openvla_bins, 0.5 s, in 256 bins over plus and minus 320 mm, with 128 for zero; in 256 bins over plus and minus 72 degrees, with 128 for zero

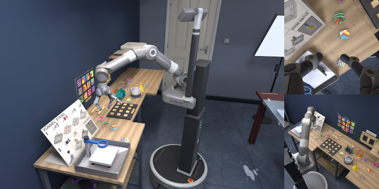R -284 94 1446, -1 90 43, 84 -22 49, 43, tips 0 -34 175, 30 123 158, 0 32 178, -30 125 157. Base. Camera 951, 1 -90 -43

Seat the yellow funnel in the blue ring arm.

140 111 155 134 116 135 121 128 124 128 128 128 128 128 132 128 128 128 128 128 128 128
